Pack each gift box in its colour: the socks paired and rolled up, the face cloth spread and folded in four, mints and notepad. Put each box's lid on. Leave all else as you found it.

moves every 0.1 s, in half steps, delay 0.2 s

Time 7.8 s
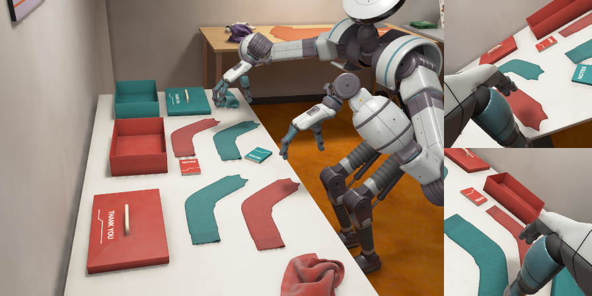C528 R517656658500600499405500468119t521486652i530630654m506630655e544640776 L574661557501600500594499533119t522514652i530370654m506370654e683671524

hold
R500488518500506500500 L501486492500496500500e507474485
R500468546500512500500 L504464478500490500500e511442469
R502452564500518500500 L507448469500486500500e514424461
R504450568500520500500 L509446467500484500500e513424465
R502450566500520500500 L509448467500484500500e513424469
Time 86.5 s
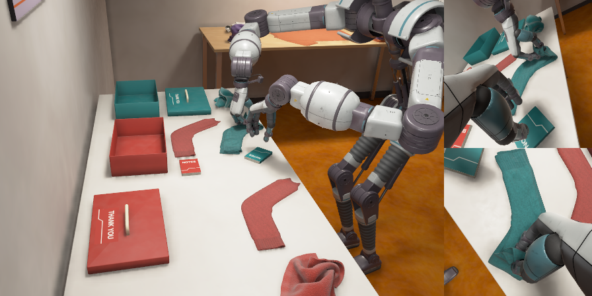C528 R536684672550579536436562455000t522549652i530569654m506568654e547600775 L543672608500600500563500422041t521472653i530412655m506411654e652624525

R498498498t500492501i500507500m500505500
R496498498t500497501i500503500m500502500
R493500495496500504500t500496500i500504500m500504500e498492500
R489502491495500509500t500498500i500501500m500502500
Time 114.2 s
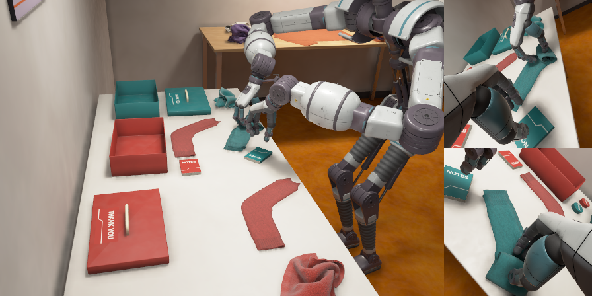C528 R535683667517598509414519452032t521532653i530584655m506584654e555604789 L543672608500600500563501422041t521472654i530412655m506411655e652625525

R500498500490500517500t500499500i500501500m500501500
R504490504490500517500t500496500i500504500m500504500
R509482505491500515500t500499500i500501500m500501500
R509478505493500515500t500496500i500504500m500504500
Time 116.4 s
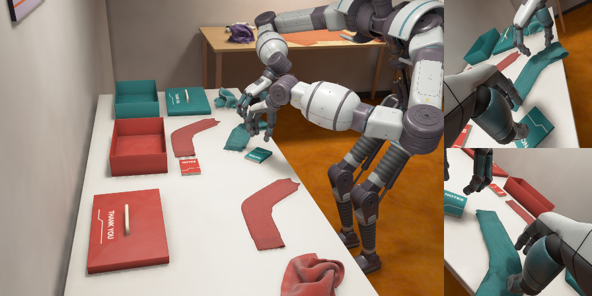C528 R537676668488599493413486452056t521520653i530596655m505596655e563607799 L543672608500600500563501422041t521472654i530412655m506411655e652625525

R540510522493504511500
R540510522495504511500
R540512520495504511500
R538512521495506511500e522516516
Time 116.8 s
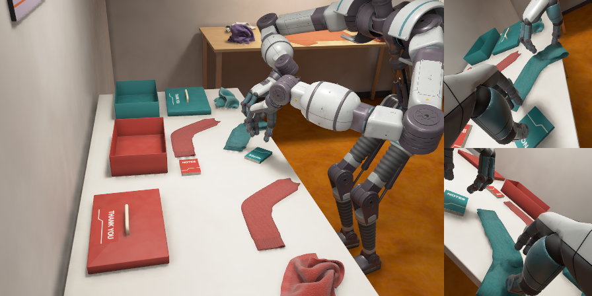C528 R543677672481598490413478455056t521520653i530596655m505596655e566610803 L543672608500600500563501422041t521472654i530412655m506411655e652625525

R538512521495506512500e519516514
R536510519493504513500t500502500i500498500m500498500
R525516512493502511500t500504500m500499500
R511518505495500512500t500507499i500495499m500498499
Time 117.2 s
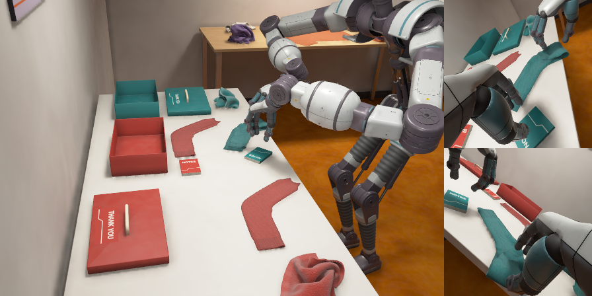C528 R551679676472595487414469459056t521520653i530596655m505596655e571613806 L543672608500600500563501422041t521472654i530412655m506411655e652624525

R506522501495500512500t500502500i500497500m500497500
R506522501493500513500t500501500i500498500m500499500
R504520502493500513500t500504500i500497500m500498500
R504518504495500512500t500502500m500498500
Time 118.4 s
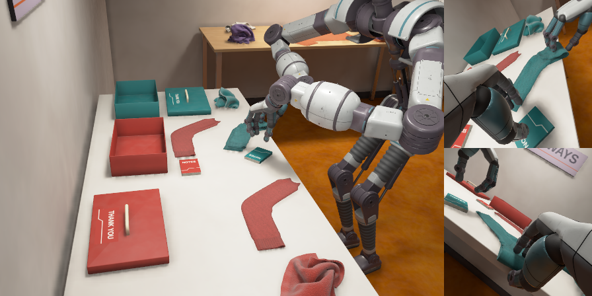C528 R554688677452585477423447464036t521530653i530585654m506588654e578625808 L543672608500600500563501422041t521472654i530412655m506411655e652625525

R500502500m500495500
Rt500503499m501500500
R500502500500500502500t500507498i500496499m500499499
Rt501511497i500493498m500497499
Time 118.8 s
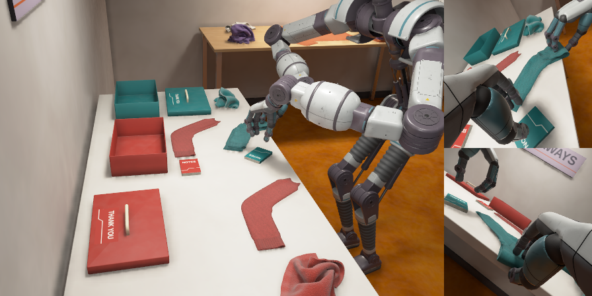C528 R554689678451584477424446465027t522534653i530581655m506582654e579625808 L543672608500600500563501422041t521472654i530412655m506411655e652625525

R500502500498500502500t501510498
R500502500498500502500
R500502500i500498500
R500502500500500502500t500502500i500498500m500499500
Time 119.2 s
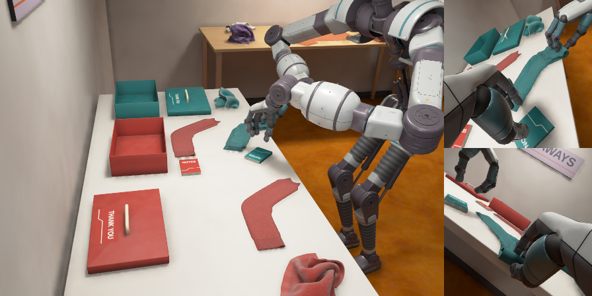C528 R554689678449583476425444465012t523545651i530575653m506580653e579626808 L543672608500600500563501422041t521472654i530412655m506411655e652625525

R500502500498500502500t500503500i500497500m500498500
hold
Rt500503499i500496499m500497500
Rt500504499m500497500
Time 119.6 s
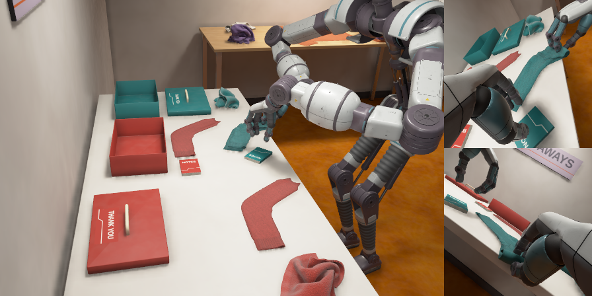C528 R554689678448582476426443465010t523546651i530574653m506578653e579626808 L543672608500600500563501422041t521472654i530412655m506411655e652625525

Ri500496499
hold
Rt500504499
Ri500496499m500498500
hold
Rt500504499
Rt500505499i499495499
hold
Rm500498499
Rt500506498i500494498
hold
Rm500498500
hold
Ri500495499
hold
Ri500494498
Ri500494498m500498499
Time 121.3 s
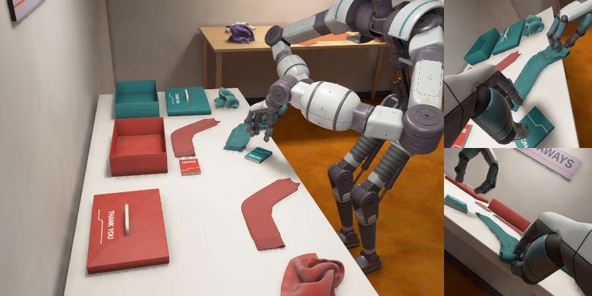C528 R554689678448582476426443465005t522548651i530572654m506573654e579626808 L543672608500600500563501422041t521472654i530412655m506411655e652625525

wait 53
R494492499505500491500
R490484497510498481500
R489480495512496477500
R491480495512496475500e478460498
R489480495512498475500e475460494
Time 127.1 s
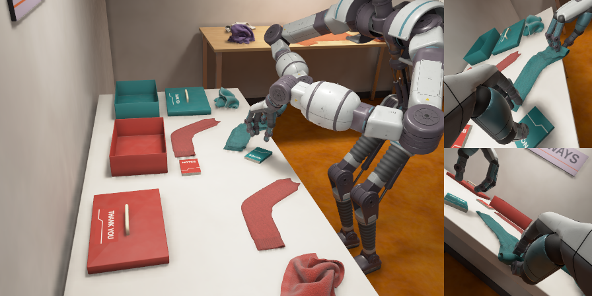C528 R553688678454586478422449463004t522548651i530571654m506573653e578624809 L543672608500600500563501422041t521472654i530412655m506411655e652625525

R488480495512496477500e477462494
R485480493512494477500
R481478492512492477500
R479478490512492479500
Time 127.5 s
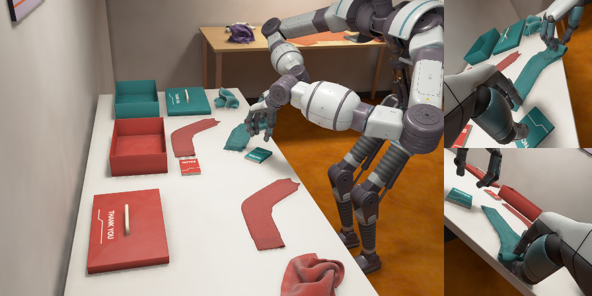C528 R552684676473595486415469456004t522548651i530571654m506573653e572614808 L543672608500600500563500422041t521472654i530412655m506411655e652625525

R479478490514490479500
R479478490514490479500
R479480490512490479500
R475486486514490479500e468462475
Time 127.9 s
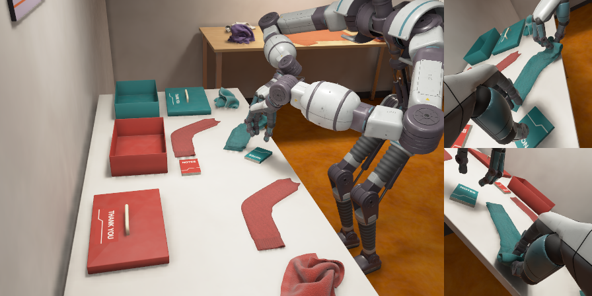C528 R549680675487599493415485449004t522548651i530571654m506572653e568608806 L543672608500600500563500422041t521472654i530412655m506411655e652625525

R470490483516490478500
R470490481516488478500
R472492482516488478500
R470492483516488478500
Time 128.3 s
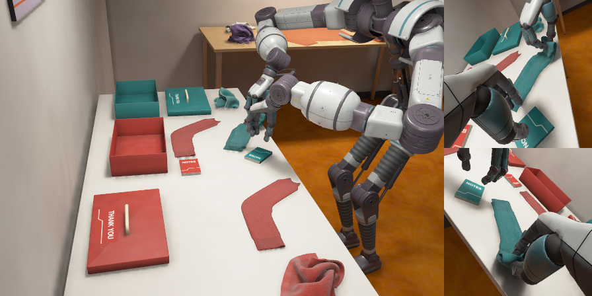C528 R544676672503600503418504442004t522548651i530571654m506572653e561601800 L543672608500600500563500422041t521472654i530412655m506411655e652624525

R470494481516488478500
R474500478516488480500
R478506478516488482500
R480510478517486484500
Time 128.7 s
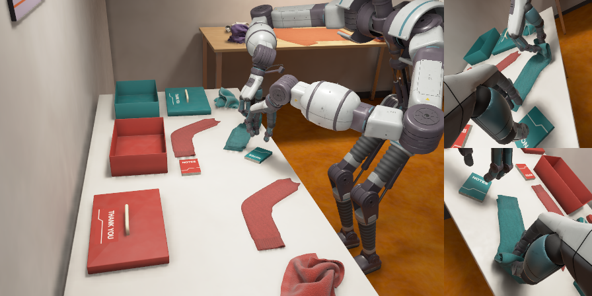C528 R538675669518597516426524437004t522548651i530571654m506572653e554596791 L543672608500600500563500422041t521472654i530412655m506411655e652624525

R480510478517486484500
R480510478517486484500e470492440
R482510480515488487500e475492442
R489506487509492491500
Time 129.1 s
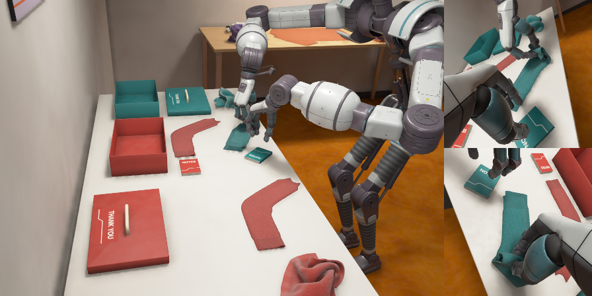C528 R534676665528591530437541434004t522548651i530571654m506572653e548596778 L543672608500600500563500422041t521472654i530412655m506411655e652624525

hold
hold
hold
hold
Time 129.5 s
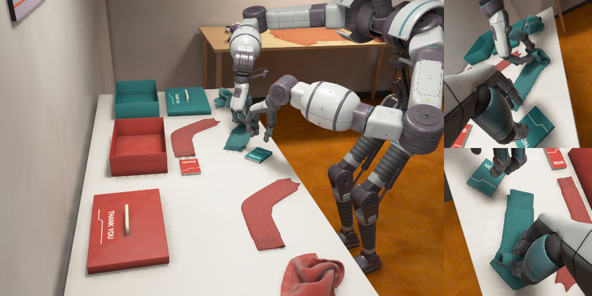C528 R532678662532586539445550433004t522548651i530571654m506572653e544595770 L543672607500600500563501422041t521472654i530412655m506411655e652624525

hold
hold
hold
R497508494504498498500
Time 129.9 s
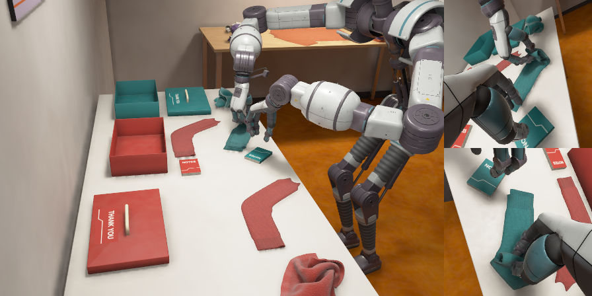C528 R532677662532587538445550433004t522548651i530571654m506572653e544595770 L543672608500600500563501422041t521472654i530412655m506411655e652624525

R493514489508494495500
R491518485509492493500
R489518485509492493500
R491518487507492493500
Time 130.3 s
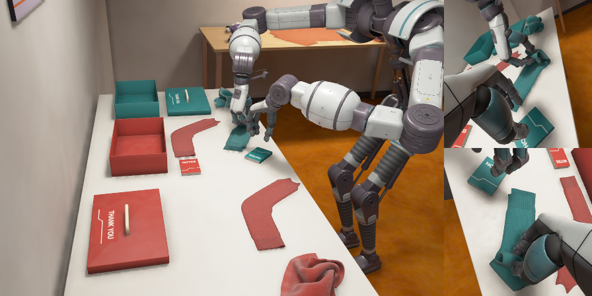C528 R531679661533585541447553434004t522548651i530571654m506572653e543595767 L543672608500600500563500422041t521472654i530412655m506411655e652625525

R493514489508492495500
R495510492506496497500
hold
hold
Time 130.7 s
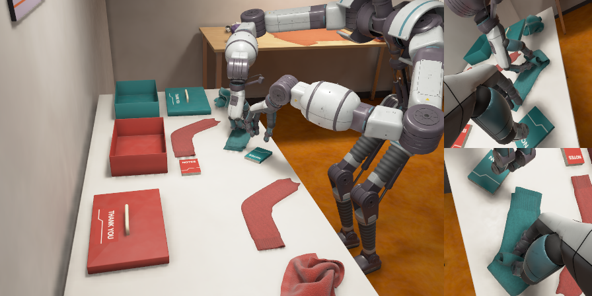C528 R529682659534580549454559434004t522548651i530571654m506572653e541597759 L543672608500600500563500422041t521472654i530412655m506411655e652624525

hold
hold
hold
hold
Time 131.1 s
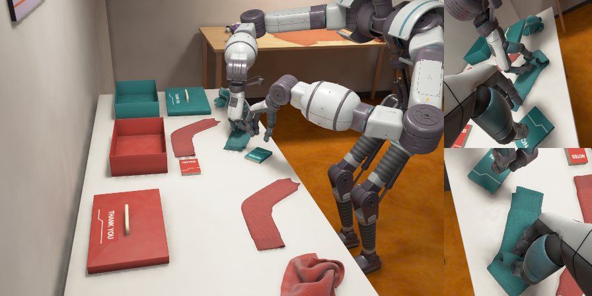C528 R529683658534580550454560435004t522548651i530571654m506572653e541597758 L543672608500600500563501422041t521472654i530412655m506411655e652624525

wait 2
R498500500498500500500
R498500498
R498500498498500502500
R500500498498500502500
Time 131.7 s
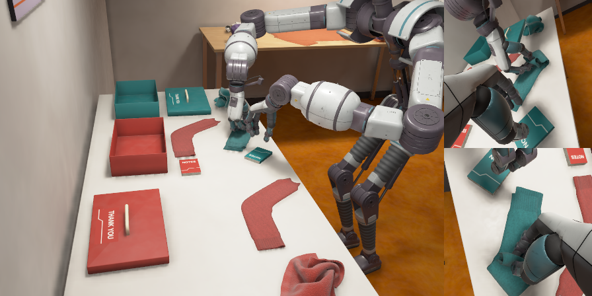C528 R529683658534580549454560434004t522548651i530571654m506572653e541597758 L543672608500600500563501422041t521472654i530412655m506411655e652624525

R498500498t500503499i500497499m500500501
R498500496498500502500t500497501i500502500m500502501
R498500496496500502500t500492502i500505501m500504501
R498500498496500502500m500503501
